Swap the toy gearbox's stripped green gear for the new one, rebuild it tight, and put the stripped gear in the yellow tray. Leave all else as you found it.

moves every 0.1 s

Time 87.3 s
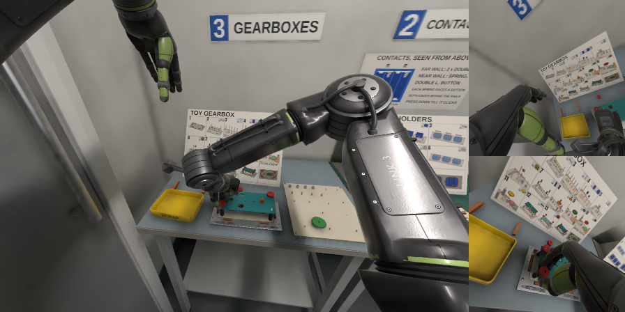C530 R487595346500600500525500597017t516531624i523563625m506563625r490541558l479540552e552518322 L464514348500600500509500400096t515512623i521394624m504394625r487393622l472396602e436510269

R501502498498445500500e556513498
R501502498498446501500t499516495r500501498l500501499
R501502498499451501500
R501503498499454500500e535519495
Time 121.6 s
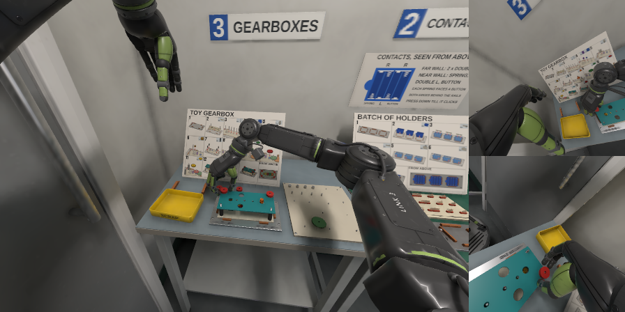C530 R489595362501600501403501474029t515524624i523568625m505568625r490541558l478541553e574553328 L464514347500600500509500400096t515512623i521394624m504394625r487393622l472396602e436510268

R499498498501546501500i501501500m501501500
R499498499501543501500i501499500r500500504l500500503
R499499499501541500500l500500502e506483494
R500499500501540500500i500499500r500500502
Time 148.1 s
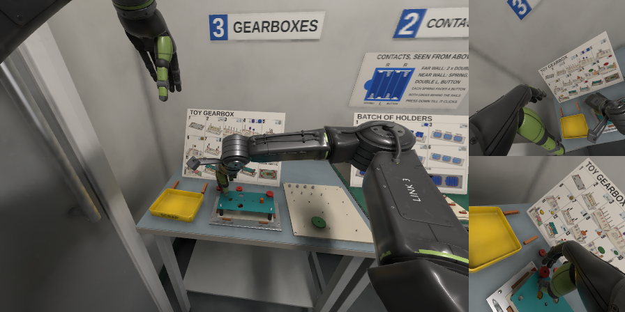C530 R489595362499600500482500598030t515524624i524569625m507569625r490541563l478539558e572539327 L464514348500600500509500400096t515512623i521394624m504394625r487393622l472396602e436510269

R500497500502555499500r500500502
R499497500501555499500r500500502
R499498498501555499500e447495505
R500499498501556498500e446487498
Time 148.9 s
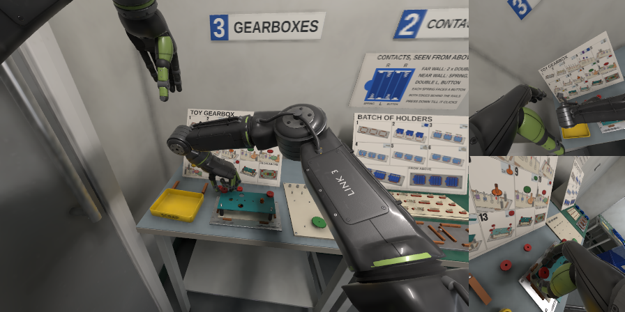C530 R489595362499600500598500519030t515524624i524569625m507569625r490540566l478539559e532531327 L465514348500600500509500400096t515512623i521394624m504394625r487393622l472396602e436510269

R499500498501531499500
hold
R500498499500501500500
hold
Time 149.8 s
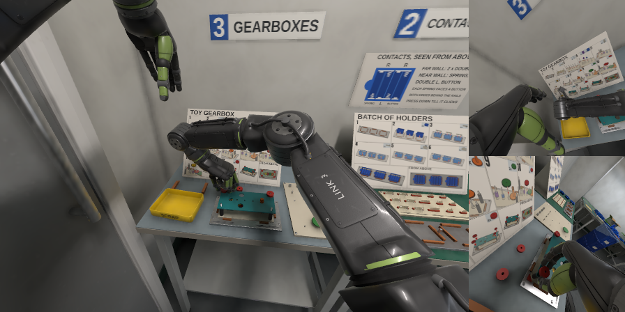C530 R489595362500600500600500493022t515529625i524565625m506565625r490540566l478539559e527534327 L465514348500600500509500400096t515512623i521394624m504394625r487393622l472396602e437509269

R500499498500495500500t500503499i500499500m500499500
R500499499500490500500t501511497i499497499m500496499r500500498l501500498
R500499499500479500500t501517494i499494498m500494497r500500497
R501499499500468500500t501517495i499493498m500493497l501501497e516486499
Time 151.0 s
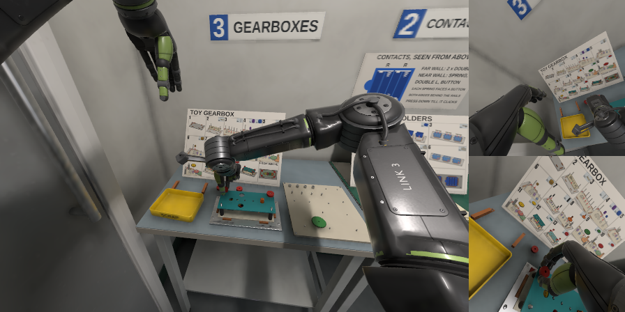C530 R489595362500600500500500600017t516531624i523562625m507563624r490541558l479541552e563527325 L464514348500600500509500400096t515512623i521394624m504394625r487393622l472396602e436510269

R500502499498451500500i499493498r499501499l500501499e542515494
R500503498498453500500
R500503498498457501500
R500503499498461501500t499517495r500501499
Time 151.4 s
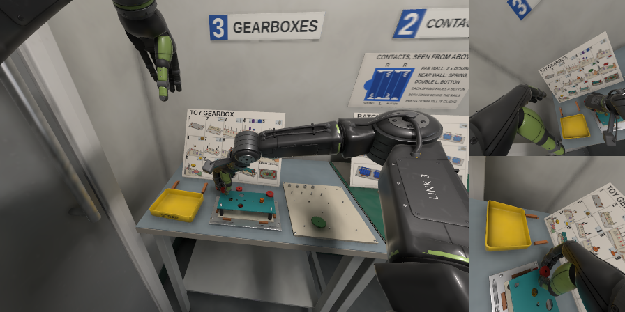C530 R489594362501600500441500580017t516531624i524562625m507563624r490542557l478542551e578533323 L464514348500600500509500400096t515512623i521394624m504394625r487393622l472396602e436510269

R500503499498462501500
R499503498498462500500e506526505
R499502498498462500500e500534509
R499502499498461500500e493538511
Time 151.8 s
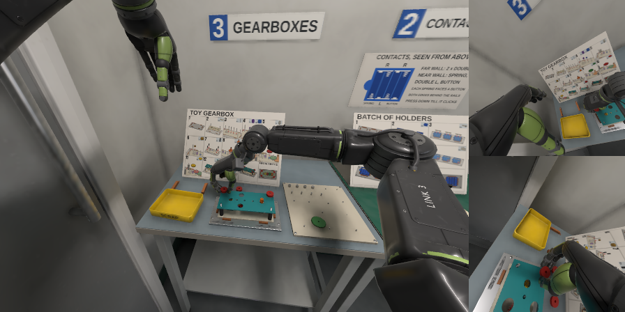C530 R489594362500600502404500529017t514530624i523561625m507563624r490543556l478542551e580544325 L464514348500600500509500400096t515512623i521394624m504394625r487393622l472396602e436510269

R500501499497456500500t502518494i499495498e482534513
R500500499497452500500
R499500499497449500500
R499499499497448500500
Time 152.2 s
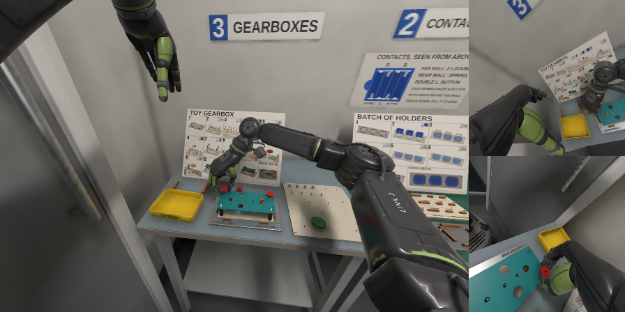C530 R489595363501600501405501470017t515531624i524562625m507563624r490543556l478542551e569554330 L464514348500600500509500400096t515512623i521394624m504394625r487393622l472396602e436510269

R499498499497448500500e446500510
R498497498498455501500
R498497498498474500500
hold
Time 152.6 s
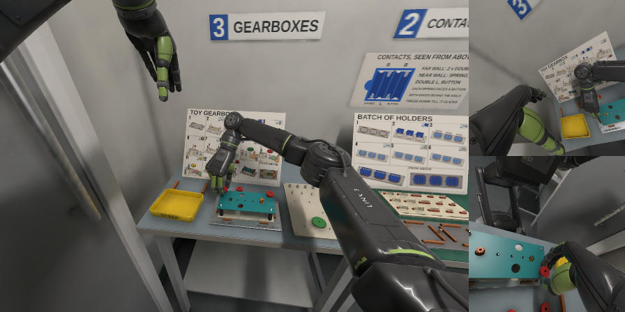C530 R489595362500600501447500415017t516531624i524563625m507564625r490543556l478542551e551554333 L464514347500600500510500400096t515512623i521394624m504394625r487393622l472396602e436510268

hold
hold
Rt500513496m499494497
R499499498500500500500t499511497i499495499m499494498
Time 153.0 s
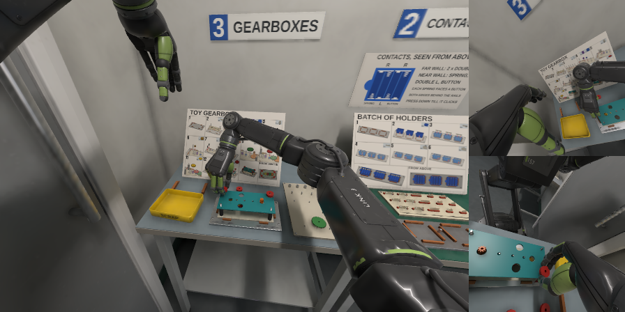C530 R489595362500600500447500415017t516531624i524563625m507564625r490543556l478542551e550554333 L464514347500600500509500400096t515512623i521394624m504394625r487393622l472396602e436509268

hold
R499499497t500513496
Rt500515495i499494498m500494498
Rt500516495
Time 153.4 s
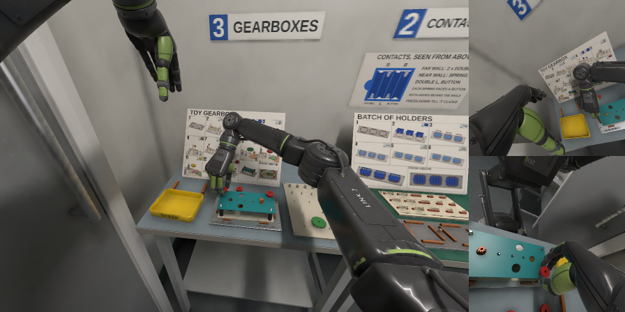C530 R489595362500600500448500415017t516531624i523563625m506563625r490543556l478542551e551554333 L464514347500600500509500400096t515512623i521394624m504394625r487393622l472396602e436509268

hold
Rt500517494i499493498m500493497
R499495499
R499489499e498493499
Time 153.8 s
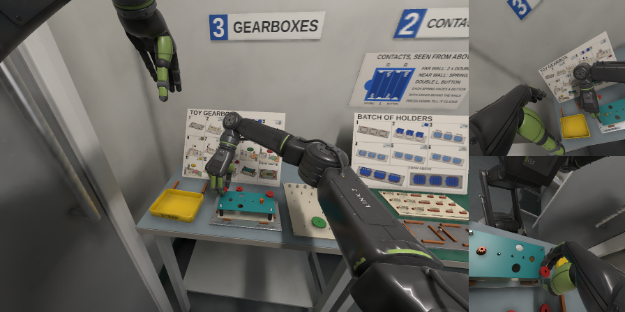C530 R489594362500600500448500415017t515531624i524563625m506564625r490543556l478542551e550554333 L464514347500600500509500400096t515512623i521394624m504394625r487393622l472396602e436510268

R499487499500507500500m500492497e506491498
R500489500501516500500
R502492503501522500500t500512496i499494498m500493497
R502492506501527500500t500510498i499495499m500494498
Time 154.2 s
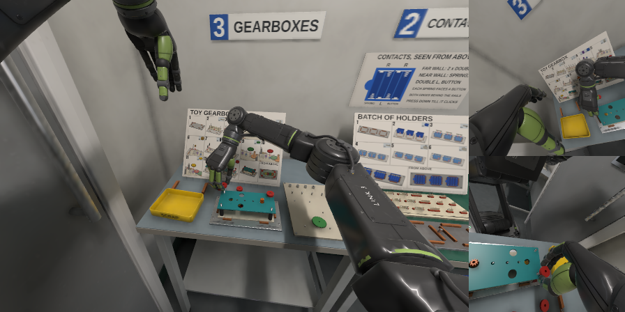C530 R489590363500600500432500427017t515531624i524563625m506564625r490543556l478542551e556551333 L465514347500600500509500400096t515512623i521394624m504394625r487393622l472396602e436509269

R501494509500533499500
R501496511501539500500t500512497e530496494
R502498513501544500500t500514496i499494498m500493498e533492491
R503498515501546500500t500516495i499493498m500492497
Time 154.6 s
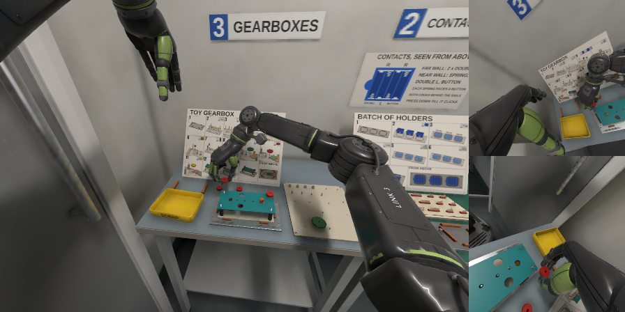C530 R490588368500600500403500476018t515531624i523563625m506564625r490543556l478542551e569549330 L464514347500600500509500400096t515512623i521394624m504394625r487393622l472396602e436509268

R503500516501547500500t501517494i499492497m500491496
R503503516502547499500
R502505514502546499500
R502507512502545500500i499493498e505485495
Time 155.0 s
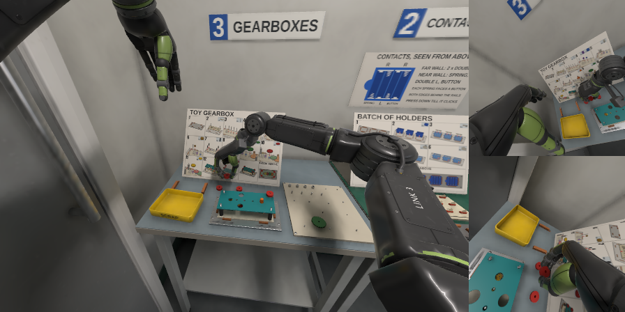C530 R491589375501600500407501536017t514531624i524562625m506564625r490543556l478542551e577545326 L464514347500600500509500400096t515512623i521394624m504394625r487393622l472396602e436509269

R502509509502544500500
R501510506502544499500
R501511504501544499500
R501512503502544500500
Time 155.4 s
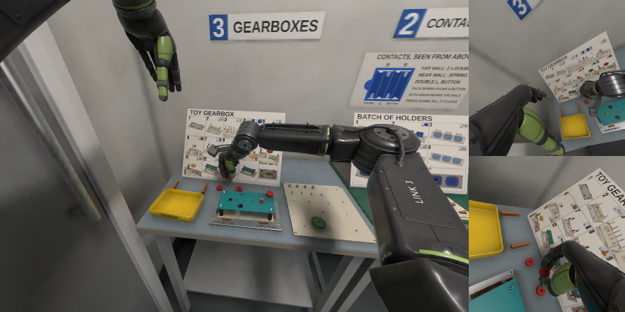C530 R492594379500600499455501589017t515531624i524562625m506564625r490543556l478542551e574540326 L464514348500600500509500400096t515512623i521394624m504394625r487393622l472396602e436509269

R500515501502538499500e474494507
R500517500501526499500
R500517500501514499500
R500519499500506500500t502514496i499494498m499492497
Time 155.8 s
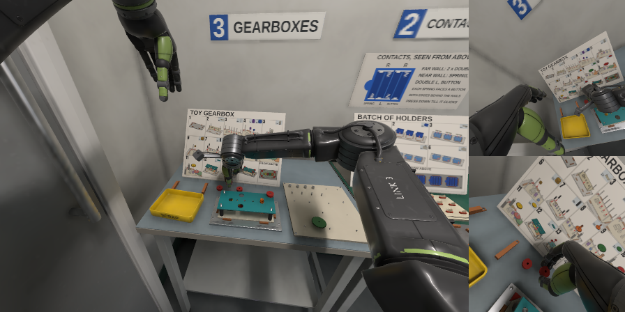C530 R492602380500600500494500600017t515531624i524562625m506564625r490543556l478542551e566540329 L464514348500600500509500400096t515512623i521394624m504394625r487393622l472396602e436510269

R500517498t502511497i499495499m499494498
R500512498
R500506498m500494498
Rt500511497
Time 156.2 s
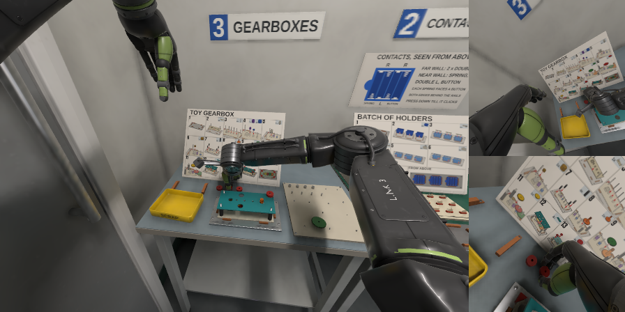C530 R492608379499600500495500600017t516531624i524563625m506564625r490543556l478542551e565542330 L464514348500600500509500400096t515512623i521394624m504394625r487393622l472396602e436510269

R499499499
hold
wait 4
R501498500
hold
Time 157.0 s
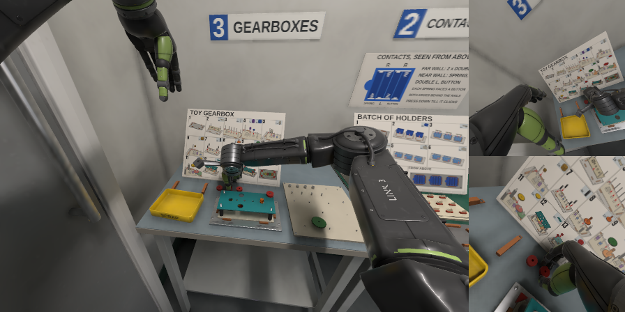C530 R492608380500600500495500600017t516531624i524563625m506564625r490543556l478542551e565543330 L464514348500600500509500400096t515512623i521394624m504394625r487393622l472396602e436510269

hold
hold
Rt500506499i499497499m500497499
Rt500501500i500499500m500499500
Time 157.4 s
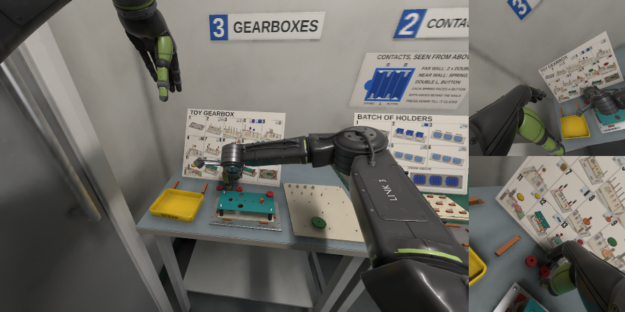C530 R493608380500600500495500600018t516530624i524563625m506564625r490543556l478542551e565543330 L464514348500600500509500400096t515512623i521394624m504394625r487393622l472396602e436510269

Rt500498500i500502500m500502500
Rt500497500i500504500m500504500
Rt500494500i500508500m500507500r500499502l500499501
Rt500494500r500499504l501498503
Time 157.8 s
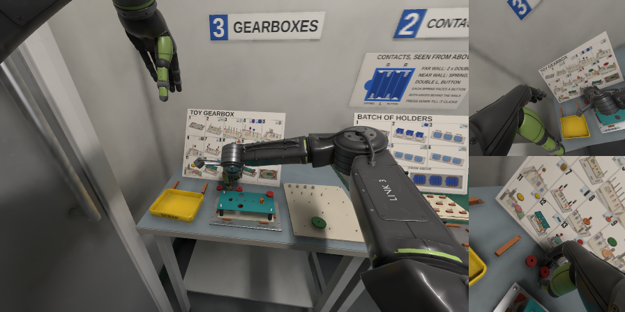C530 R493608380500600500495500600026t516527625i524567625m506568625r490542556l478542551e565543330 L464514348500600500509500400096t515512623i521394624m504394625r487393622l472396602e436510269

Rt500496500i500504500m500503500r500499503l501497504
Rr500499506l501499505
hold
Rr500499505l500500503
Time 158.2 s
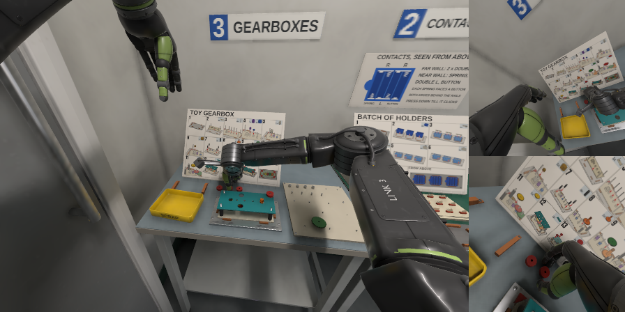C530 R492608380500600500495500600033t515523625i524571625m506571625r490541564l479539557e565543330 L464514348500600500509500400096t515512623i521394624m504394625r487393622l472396602e436510269

R499494499r500500502
R499485499r500500502l500500502
R500477498500501499500
R500474498500504499500e497486497
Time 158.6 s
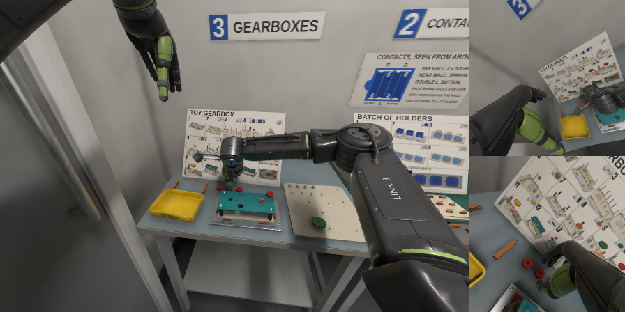C530 R493603380500600500496500600033t515523625i524571625m506571625r490540566l479539559e566541329 L464514348500600500509500400096t515512623i521394624m504394625r487393622l472396602e436510269

R501472498501511500500
R505471496501521500500
R510473492501529500500
R516477488501534499500e486485498
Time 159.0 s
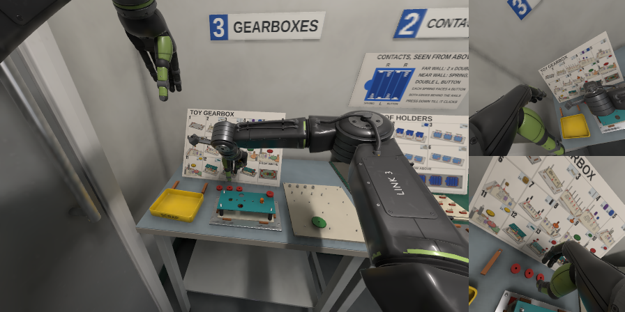C530 R495591378499600500524500597034t515523625i524571625m506571625r490540566l479539560e562534328 L464514348500600500509500400096t515512623i521394624m504394625r487393622l472396602e436509269

R524484484501538499500e490487497
R533489479501543499500e497493498
R540494474500545499500e502492496
R543497472500546499500e505486493
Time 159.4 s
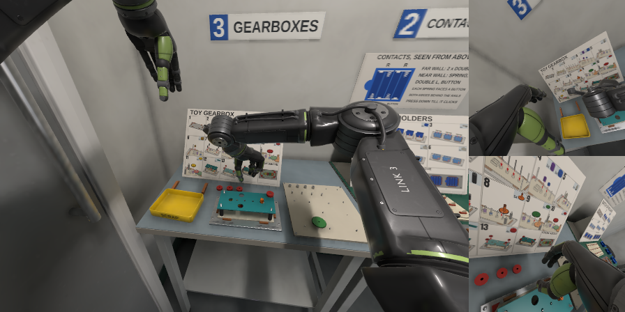C530 R508587370499600500576500565034t515523625i524571625m506571625r490540566l479539560e561529327 L464514348500600500509500400096t515512623i521394624m504394625r487393622l472396602e436509269

R541499473500545499500e505486493
R533500477500541499500e507492495
R525503482500534499500e504495497
R519505487500524499500e504496497
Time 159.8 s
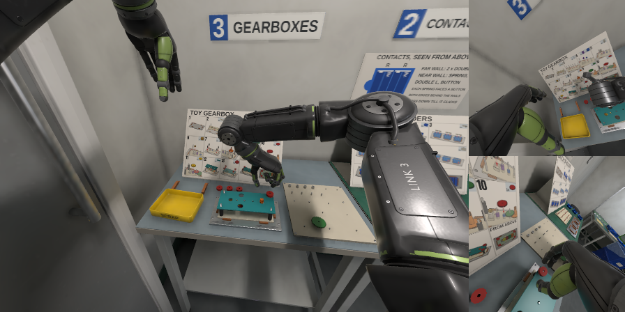C530 R523588361499600501599501510034t515523625i524571625m506571625r490540566l479539560e564525324 L464514348500600500509500400096t515512623i521394624m504394625r487393622l472396602e436510269

R514506490500516499500e504499498
R508508493499511499500
R504508496500507499500
R501509498500503500500
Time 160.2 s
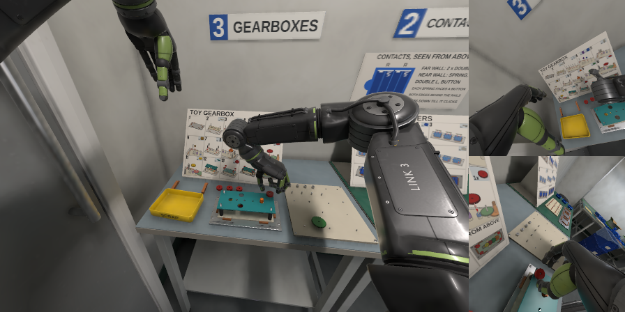C530 R527592358500600500600500491034t515523625i524571625m506571625r490540566l479539560e565525324 L464514348500600500509500400096t515512623i521394624m504394625r487393622l472396602e436509269

R500509499
R500508499
R500506499
hold
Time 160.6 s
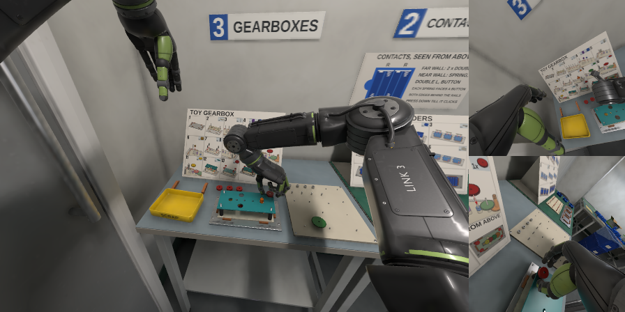C530 R527595358500600500600500491034t515523625i524571625m506571625r490540566l479539560e565527325 L464514348500600500509500400096t515512623i521394624m504394625r487393622l472396602e436509269

hold
hold
Rt500506500i500495500m501495500
hold
R499498499500499500500i500495500m500495500
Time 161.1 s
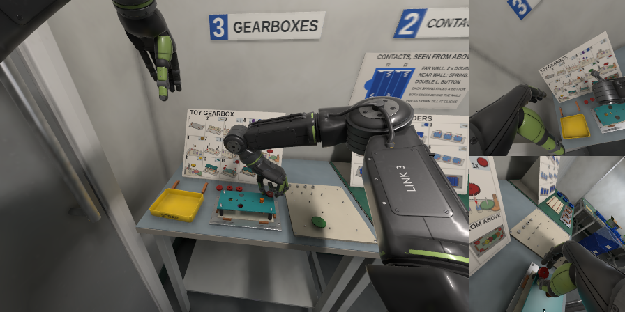C530 R527595358500600500600500491025t516527625i524567625m507567625r490540566l479539560e565527325 L464514348500600500509500400096t515512623i521394624m504394625r487393622l472396602e436509269

R499498499500497500500t499505500i500495500m500495500
R499499499500494500500t499500500i500497500m500498500
R500499498500490500500t500507498i499498499m500498499r500500499l500500499
R500499498500479500500t501516495i499494498m499494497r500500497l500500497
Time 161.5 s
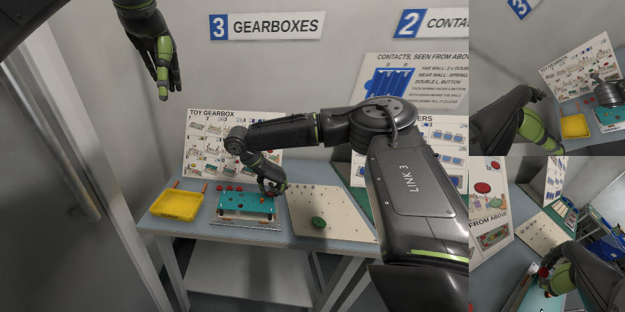C530 R527595358500600500600500501020t515529625i524564625m506564625r490540566l478539559e566527324 L464514348500600500509500400096t515512623i521394624m504394625r487393622l472396602e436509269

R500499499500467500500t502524492i498490497m499491496l501500497
R500499499499457501500t502522492i499490497r500500497e525496490
R500499498499450501500t501522492i498489496m500490496r500500497l501501498
R500500498499446501500l501501498
